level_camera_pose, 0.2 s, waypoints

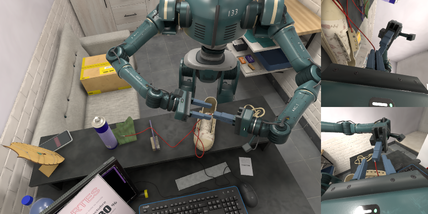R 123 617 449, 95 26 -17, -17 -1 -99, 44. L 157 633 440, -86 13 49, -13 -99 3, 2. Base. Camera 785, -7 79 61, 100 9 0
R531654362595526483483499401044 L539658360414513549487401503002 B500500500

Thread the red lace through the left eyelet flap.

R531657362594531489488500401044 L539658360414513549487401503000
